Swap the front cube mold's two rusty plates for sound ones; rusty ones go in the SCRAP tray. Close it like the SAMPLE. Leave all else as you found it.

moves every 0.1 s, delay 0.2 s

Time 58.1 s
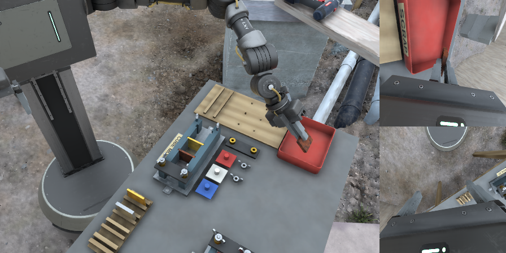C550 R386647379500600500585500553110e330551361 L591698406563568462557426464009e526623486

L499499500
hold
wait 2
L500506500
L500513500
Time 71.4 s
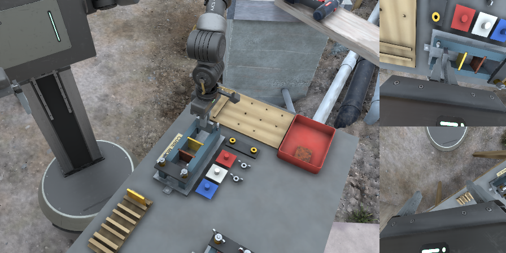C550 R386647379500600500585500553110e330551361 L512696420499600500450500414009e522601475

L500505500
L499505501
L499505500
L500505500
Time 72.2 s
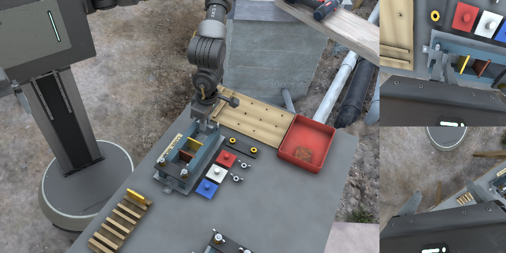C550 R386647379500600500585500553110e330551361 L512701420500600500449500414009e523604474

L499505500
L499505500
L500505500
L500505500
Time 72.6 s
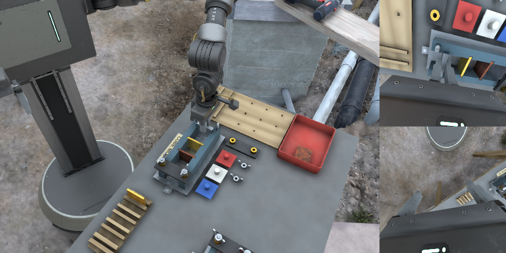C550 R386647379500600500585500553110e330551361 L512703420500600500450500414009e523605473

L500505500
L500505500
L500504500
hold
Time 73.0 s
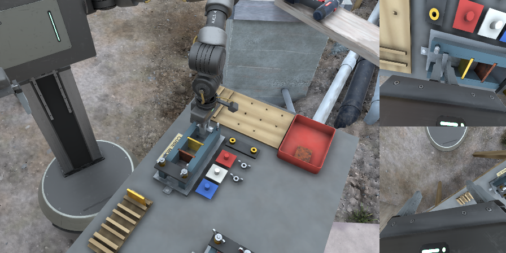C550 R386647379500600500585500553110e330551361 L512705420499600500449500414009e523607473

L500500501500500500521
hold
hold
hold
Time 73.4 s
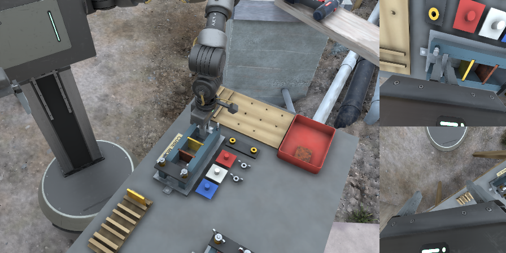C550 R386647379500600500585500553110e330551361 L512707420500600500450500414009e523607473

hold
hold
hold
L500495500
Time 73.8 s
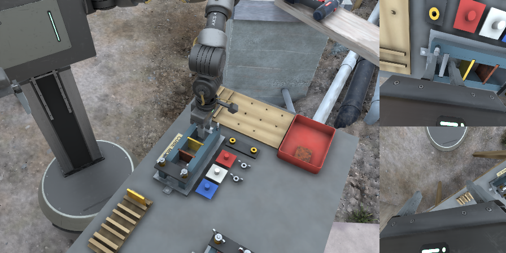C550 R386647379500600500585500553110e330551361 L512707421500600500449500414030e523608473

L500488500
L500478499
L498471497
L492472487
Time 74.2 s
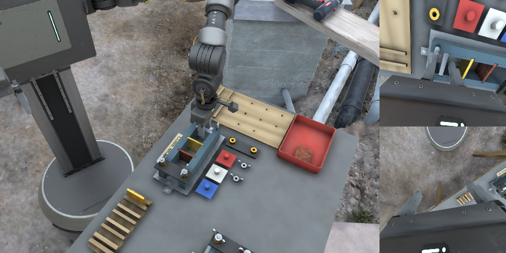C550 R386647379500600500585500553110e330551361 L512705421500600500449500414030e523606473

L484478474
L478487462
L475494456
L476501458e483498456
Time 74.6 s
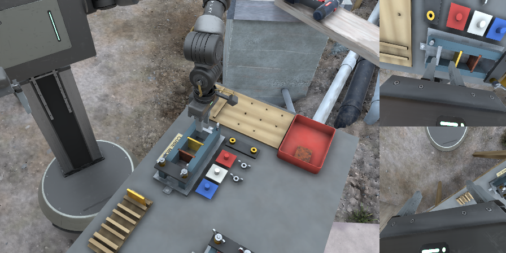C550 R386647379500600500585500553110e330551361 L511696417500600500450499414030e521601470

L479505462e483501460
L486513475e488507471
L492520487
L498524496
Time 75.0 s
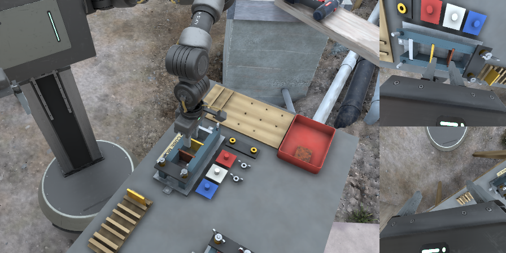C550 R386647379500600500585500553110e330551361 L500694399500600500450500414030e515600453

L500524500
L500520501
L500515500
L500508500
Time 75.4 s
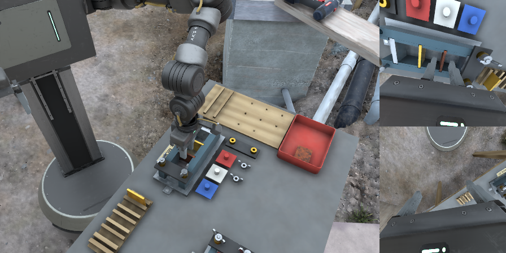C550 R386647379500600500585500553110e330551361 L498703396499600500450500414030e513605448

L500503500
hold
L500500500500500500470
hold
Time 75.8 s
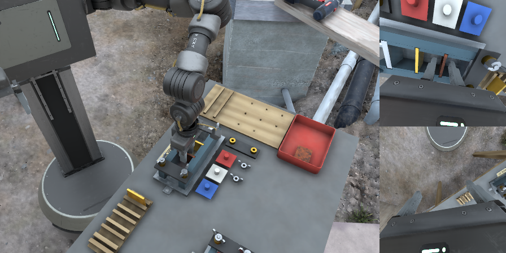C550 R386647379500600500585500553110e330551361 L498707396500600500450500414030e513608448

hold
hold
hold
hold
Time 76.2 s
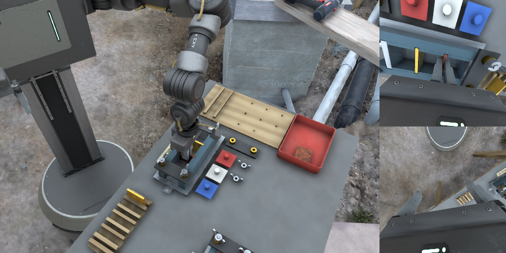C550 R386647379500600500585500553110e330551361 L498707396500600500450500414006e513608447

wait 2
L500493501
L500486501
L500475500
L500468500
L500464500
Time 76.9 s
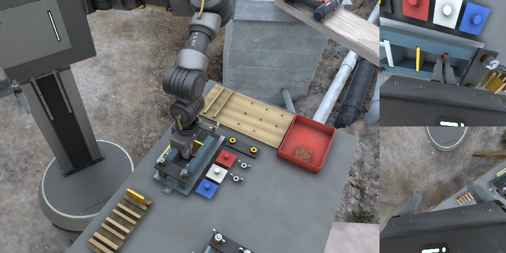C550 R386647379500600500585500553110e330551361 L498705396500600500450500414005e513607448

L502466501499499500500e498477508
L512470503497495499500
L523474505494490498500
L532484507492486498500
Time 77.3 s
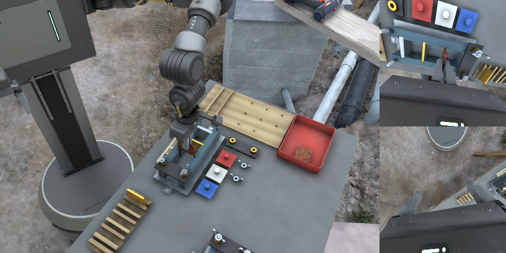C550 R386647379500600500585500553110e330551361 L498692396500600500450499414005e513599451

L539493509490484498500
L543501509490483498500
L543504509489483497500
L542506509490482497500
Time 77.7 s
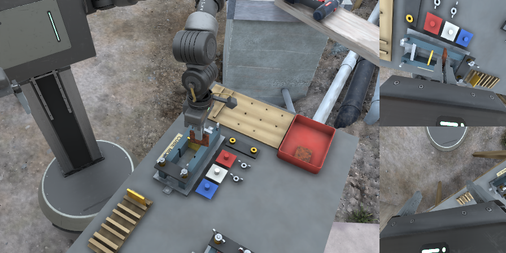C550 R386647379500600500585500553110e330551361 L510685398503599490465491407005e518596462

L542506509489482497500e510511532
L542507510489482497500
L543507510489482497500
L543507510489482497500
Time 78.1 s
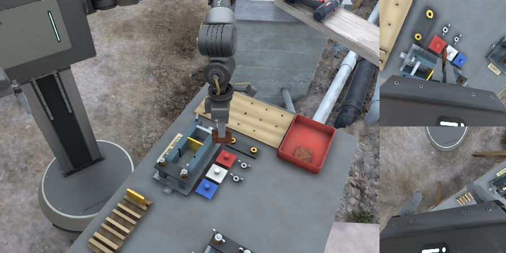C550 R386647379500600500585500553110e330551361 L525687401509597479485480403005e522601476

L544506510489483497500
L543507510489483497500
L543506510489482497500
L542506511489482497500e502511516
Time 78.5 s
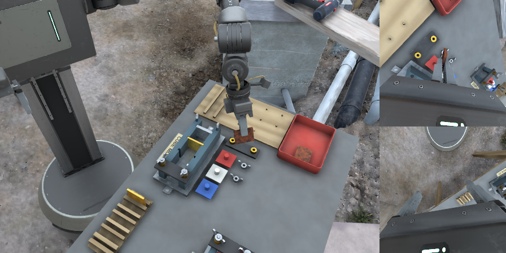C550 R386647379500600500585500553110e330551361 L542690405520593468508466406005e525607487

L543505511489482496500
L542506511490483496500
L543506511489483497500
L543506511489482497500
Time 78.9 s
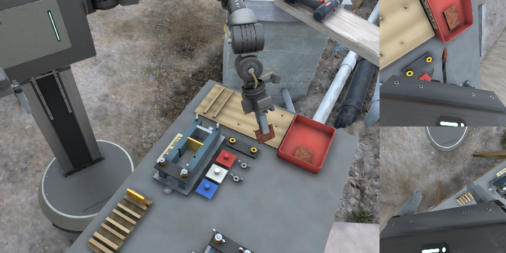C550 R386647379500600500585500553110e330551361 L561693410534585461530450419005e526612494

L543506511489482497500
L543506511489482497500
L543506512489483497500
L541505511489483497500e499511495
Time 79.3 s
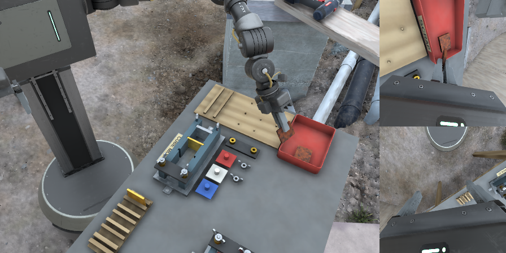C550 R386647379500600500585500553110e330551361 L579696414547578459546438436005e526618497

L539505511490484497500e500510493
L531504508492487497500e500508491
L521503506495491498500
L510500501497496499500
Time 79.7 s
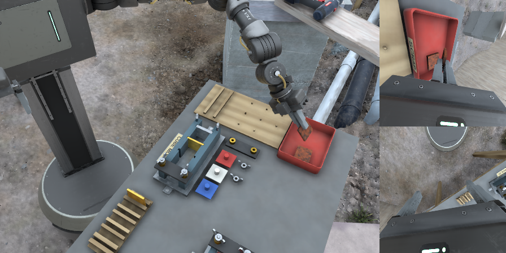C550 R386647379500600500585500553110e330551361 L594698418558571460555430455005e526623496

L503499500
hold
hold
hold
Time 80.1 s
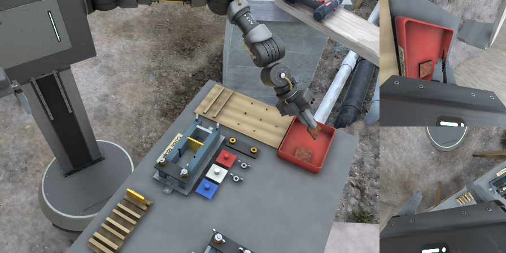C550 R386647379500600500585500553110e330551361 L601699420564567462558426466005e526624494

L499506500
L499513500500499500500
L499521501
L500525501
L500524500500499500500
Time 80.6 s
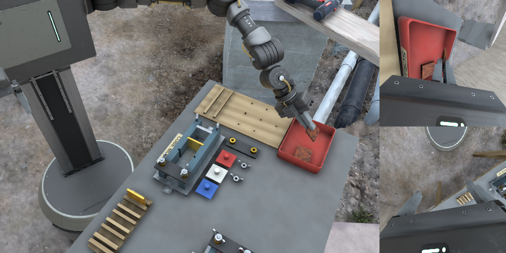C550 R386647379500600500585500553110e330551361 L601702420564567462558426466005e526626493

L500518500
L499509500
L499503500500500499514
hold
